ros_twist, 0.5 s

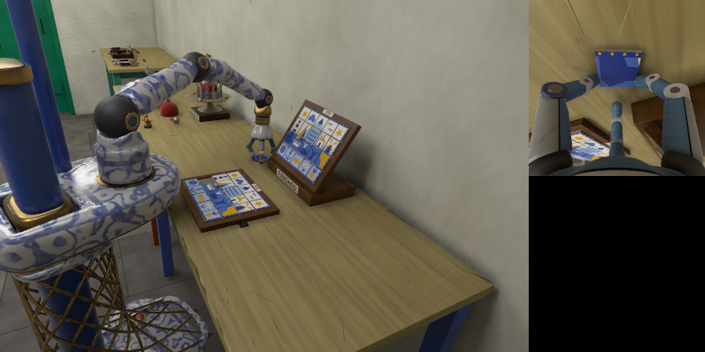R 643 29 17, -10 -10 -99, 26 -96 7, 52, tips 0 -36 146, 30 20 146, -26 15 144. Base. Camera -302 -875 626, 65 60 -47, 70 -72 4

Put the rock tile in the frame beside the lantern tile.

twist: {linear: {x: -0.028, y: -0.002, z: 0.038}, angular: {x: -0.01, y: 0.02, z: 0.03}}
gripper: {position: 0.032}
thumb: {thumb_x: 0.000, thumb_y: 0.006, thumb_z: -0.001}
index: {index_x: -0.001, index_y: -0.005, index_z: -0.001}
middle: {middle_x: 0.003, middle_y: -0.001, middle_z: 0.000}
cmd_vel: {linear: {x: 0.000, y: 0.000}, angular: {z: 0.000}}
